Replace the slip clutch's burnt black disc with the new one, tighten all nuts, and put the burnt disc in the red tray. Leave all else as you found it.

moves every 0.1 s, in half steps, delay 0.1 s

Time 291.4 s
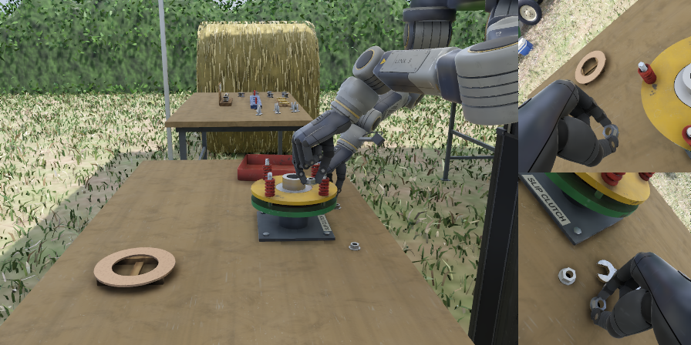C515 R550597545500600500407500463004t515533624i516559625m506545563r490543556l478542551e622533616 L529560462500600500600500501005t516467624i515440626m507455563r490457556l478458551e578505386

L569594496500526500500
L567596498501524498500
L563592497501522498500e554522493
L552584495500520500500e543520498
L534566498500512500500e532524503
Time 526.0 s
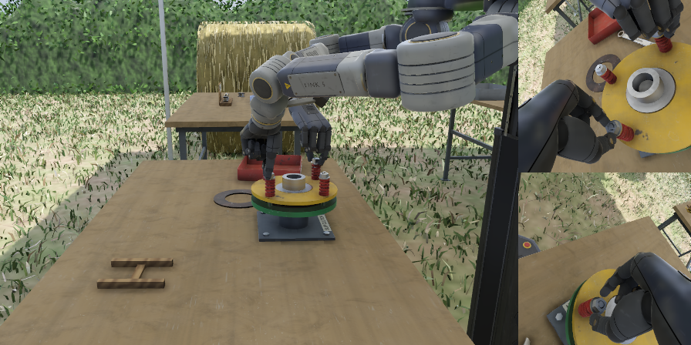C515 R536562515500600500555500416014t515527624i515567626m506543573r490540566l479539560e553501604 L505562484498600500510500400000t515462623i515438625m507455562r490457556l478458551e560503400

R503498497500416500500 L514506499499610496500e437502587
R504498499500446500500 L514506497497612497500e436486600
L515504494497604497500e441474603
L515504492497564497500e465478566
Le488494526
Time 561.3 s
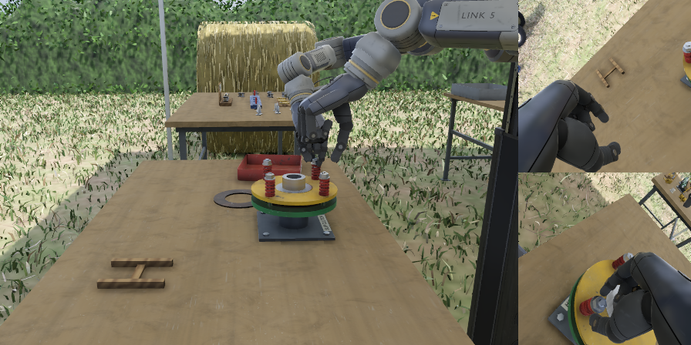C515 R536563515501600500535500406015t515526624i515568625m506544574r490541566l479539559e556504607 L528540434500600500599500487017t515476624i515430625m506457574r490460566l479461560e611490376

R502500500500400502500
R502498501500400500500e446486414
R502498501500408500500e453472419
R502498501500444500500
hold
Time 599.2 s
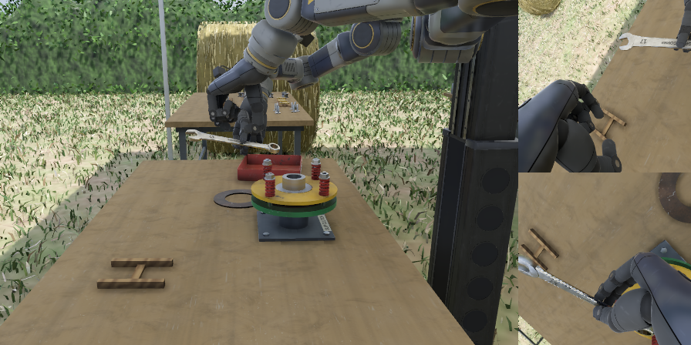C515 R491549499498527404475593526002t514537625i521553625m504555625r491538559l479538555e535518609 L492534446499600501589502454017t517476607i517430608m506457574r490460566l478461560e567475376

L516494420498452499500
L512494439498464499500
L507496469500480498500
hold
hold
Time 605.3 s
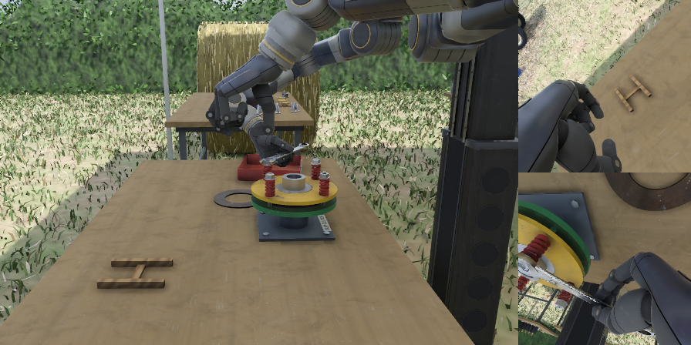C515 R522564538572495431505600498000t515537624i521553624m508552622r491538559l479538555e541507617 L494532430500600500599500486017t517476607i517430608m506457574r490460566l478461560e581474375

R532498472500536500500e562502526
R532498470500536498500
R529498468500536500500
R526498465500534500500
R524496463500532500500
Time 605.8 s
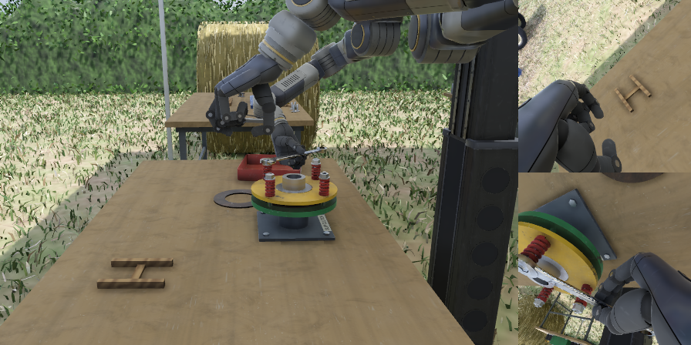C515 R528564531545495411505600496000t515537624i521552623m508552622r491538559l479538555e560509624 L494532431500600500599500486017t517476607i517430608m506457574r490460566l478461560e580474375

R516496473500522500500
hold
hold
R497496497500490498500
R493496504500482500500
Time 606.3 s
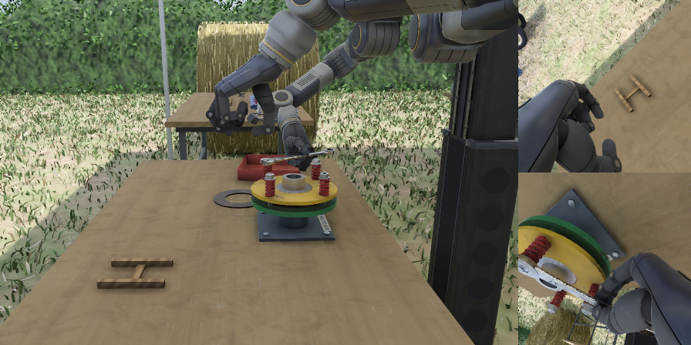C515 R530564528530495405504600496000t516537624i521552623m508552621r491538559l479538555e568509626 L494532431500600500599500486017t517476607i517430608m506457574r490460566l478461560e580474375

R492498502
R496500499502496500500
hold
hold
Rt499502500i500500501m500503503
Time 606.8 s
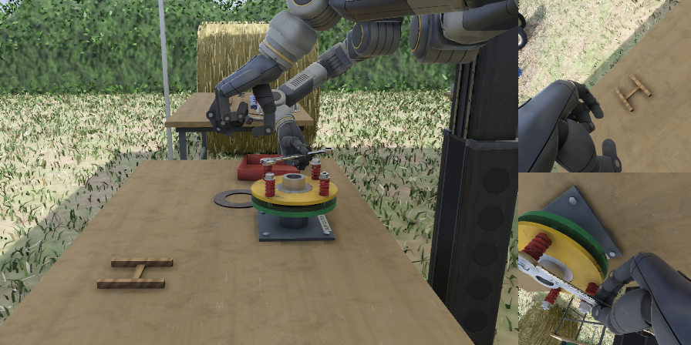C515 R530564529539495408505600496000t516537625i521552623m508552622r491538559l479538555e564509625 L495532430500600500599500486017t517476607i517430608m506457574r490460566l478461560e580474375

Rt498503500i500497500m499504504
Rt497504499i499495499m499505504
Rt499506499i499494499m499504502
Rt502507498i499493498m500500499
Rt504508497i499492497m501497498
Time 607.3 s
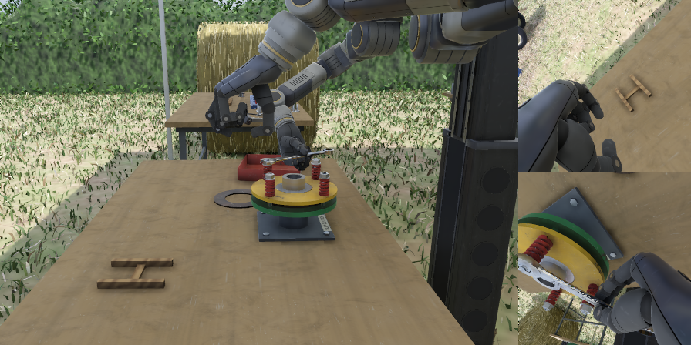C515 R529564528538495408505600497003t513537625i521553625m507557626r491538559l479538555e563509625 L494532430500600500599500486017t517476607i517430608m506457574r490460566l478461560e580474375

hold
R502498500
hold
Rt502502500i502500499m500499499
Rt503503500i503503500
Rt504505499i503504500
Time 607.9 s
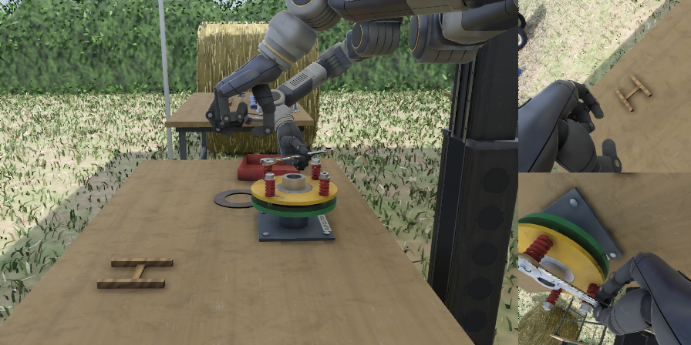C515 R529564528538495408505600497003t514536625i520553625m508555624r491538559l479538555e563509625 L494532430500600500599500486017t517476607i517430608m506457574r490460566l478461560e580474375

Rt502493500i502504500m500502500
Rt502487499
Rt501486499i499500500
Rt498489500i498498500
Rt497497501i498497500m500498499
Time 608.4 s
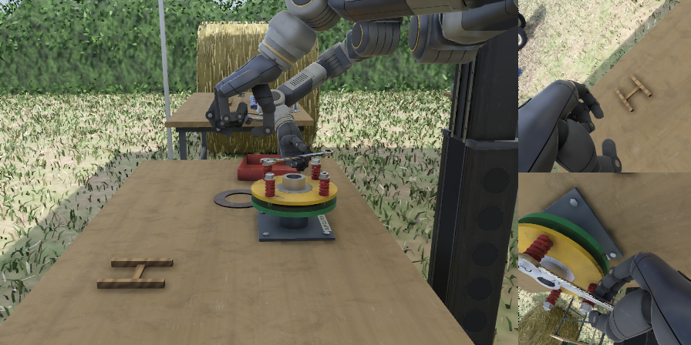C515 R529564528538495408505600497016t518527624i523558625m508558625r491538559l479538555e563509625 L494532430500600500599500486017t517476607i517430608m506457574r490460566l478461560e580474375

Rm500496499
Rt499502500i499496499m500495498
Ri499496499m500496499
Rt500501500i499496499
Ri499499500m500501501
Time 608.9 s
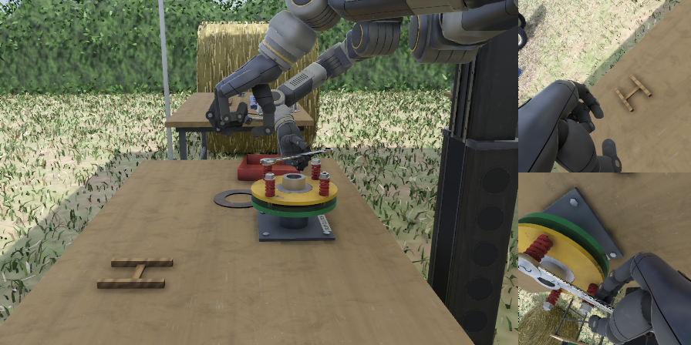C515 R529564528538495408505600497015t515524625i521553625m509554623r491538559l479538555e563509625 L494532430500600500599500486017t517476607i517430608m506457574r490460566l478461560e580474375

Ri500501500m500502501
Ri500504501m500503501
Ri501504500
Ri501504500
Ri501502500
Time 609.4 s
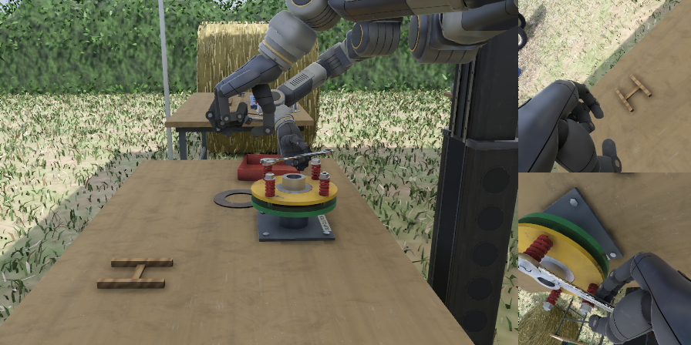C515 R529564528538495408505600497017t515524625i521556625m508557625r491538559l479538555e563509625 L494532430500600500599500486017t517476607i517430608m506457574r490460566l478461560e580474375

R499498502501488504500i501499500m500498499
R496496507504474509500i500498500m500497498e453482493
R496496507506476509500i499497500m500495498
Ri498496500m499495498
R502498500500498502500i498495499
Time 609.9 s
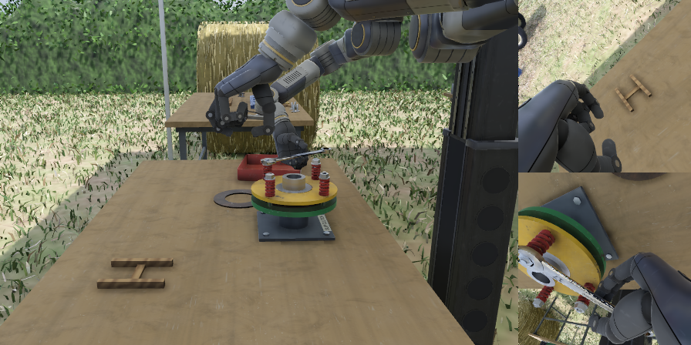C515 R529564530551499414501600500017t515524625i522556625m509556624r491538559l479538555e556506624 L494532430500600500599500486017t517476607i517430608m506457574r490460566l478461560e580474375

Ri500499500m499499499
R502498501i501501500m500502501
Ri502504500m500503501
Ri502506501m501504502
R500500502i501504500m501504502
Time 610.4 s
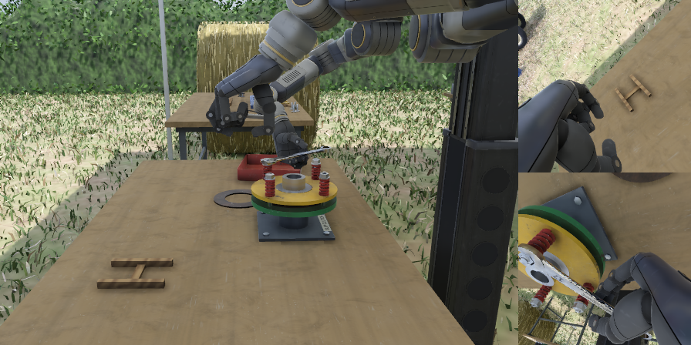C515 R529563530551500414500600500016t515524625i522555625m508555624r491538559l479538555e556506624 L495532430500600500599500486017t517476607i517430608m506457574r490460566l478461560e580474375

Ri499500500m501502501
Ri499497499m501498499
Ri498493499m500495498
Ri498492498
Ri498492498
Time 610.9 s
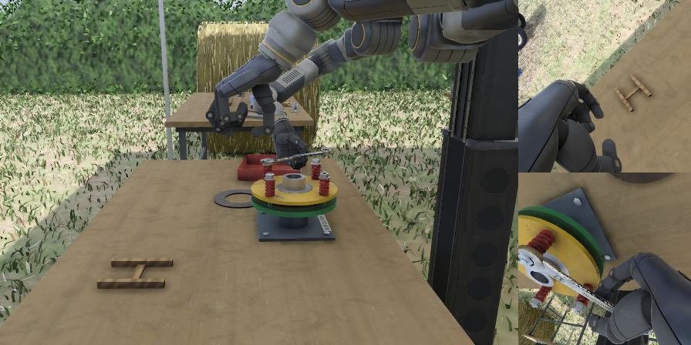C515 R529564530551500414500600500018t515524625i522557625m509557625r491538559l479538555e556506624 L494532430500600500599500486017t517476607i517430608m506457574r490460566l478461560e580474375

Ri499493498
Ri499496499
R502498501500498500500i500501500
R501500504500496500500i501505501
R498500507500494500500t500501500
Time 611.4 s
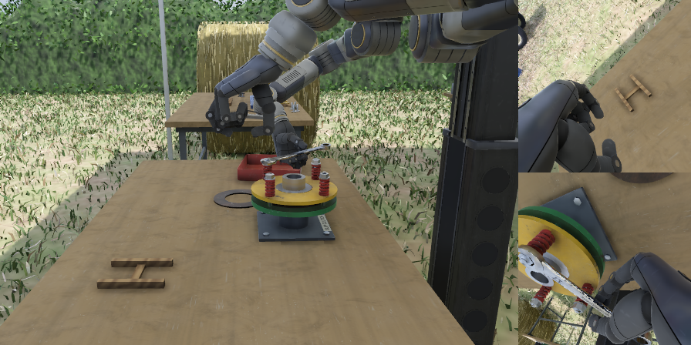C515 R529564530552500414500600500013t515524625i520550624m509555624r491538559l479538555e556506624 L494532430500600500599500486017t517476607i517430608m506457574r490460566l478461560e580474375

hold
R500500502i500503501
Ri500504502
Ri500505502
Ri500505501
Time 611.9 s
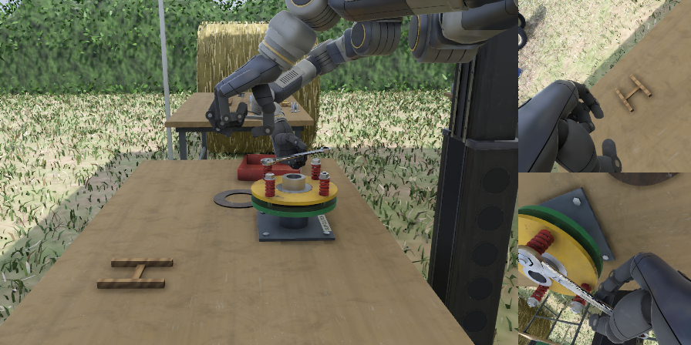C515 R528564531554500416500600500016t515525625i521555626m509557625r491538559l479538555e555506623 L494532430500600500599500486017t517476607i517430608m506457574r490460566l478461560e580474375

Rt500501500i500501500
Rt500505500i500499500m498497499
Rt500512499i499495498m497496500
Ri499493497m497497500
Rt500507500i499492497m498497501
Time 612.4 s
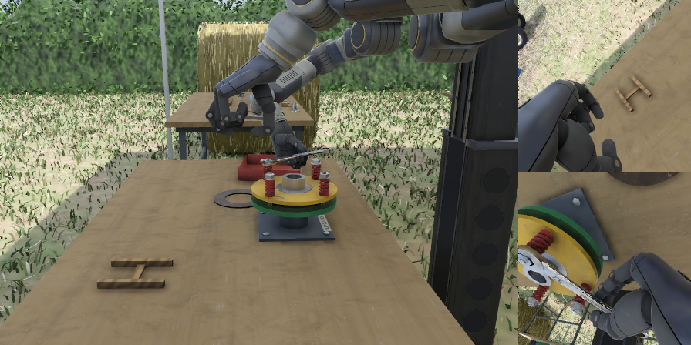C515 R528564531554500416500600500006t515533624i521554625m507555625r491538559l479538555e555506623 L494532430500600500599500486017t517476607i517430608m506457574r490460566l478461560e580474375

Rt500504500i500491496m498499501
Rt500506500i500491496m498500500
Rt501508499i500491496
Rt500511497
Rt501513496
